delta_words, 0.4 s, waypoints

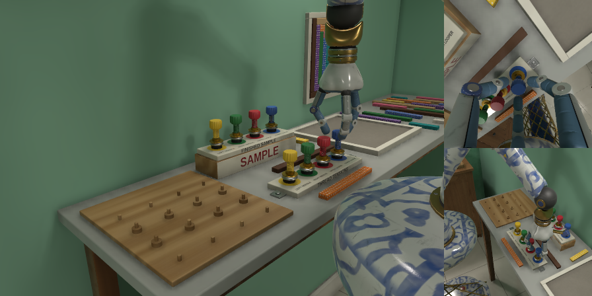R 252 235 801, 1 100 0, 86 -1 -51, 37, tips 0 -26 146, 23 13 146, -23 14 147. Base. Camera 314, -1 32 95, 100 4 0

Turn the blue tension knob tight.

R right 1 near 1 tipnear 1 ccw 50 open 1t500500500i501500500m500500500 B500500500
